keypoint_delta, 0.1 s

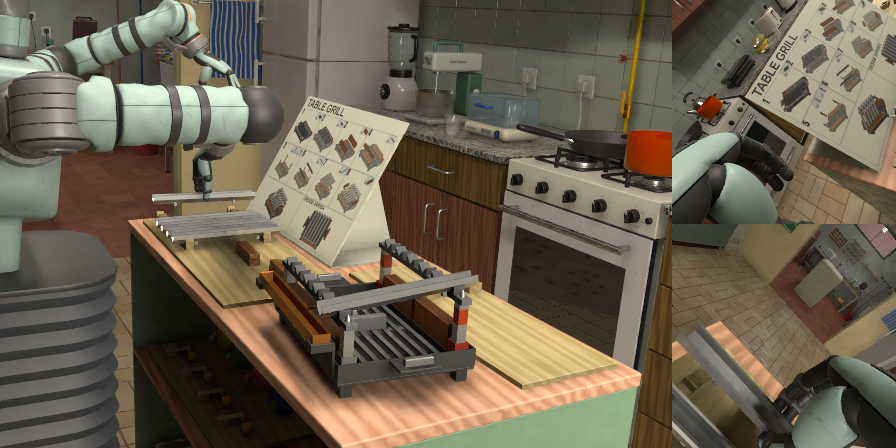R -253 385 1578, -1 100 1, -45 -1 89, 17, tips 13 25 104, 17 54 105, 3 55 105. L -256 223 1799, 0 100 -1, -100 0 -2, 40, tips 13 -13 104, 18 -65 105, 3 -66 105. Base. Camera 1340, 1 27 96, 100 -4 0

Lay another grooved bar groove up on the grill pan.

R519483465494499512507499486t501511497i500492498m500498499 L500500500496500499505500500t500500500i500500500m500500500
